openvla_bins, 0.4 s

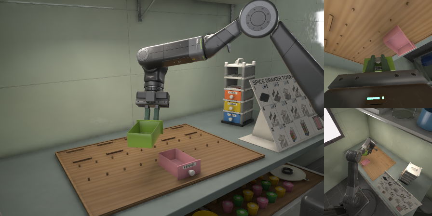R -38 64 887, -6 97 -22, 98 2 -19, 17. Base. Camera 410, -3 -97 -24

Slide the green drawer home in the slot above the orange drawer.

153 106 156 131 228 152 1 128 128 128
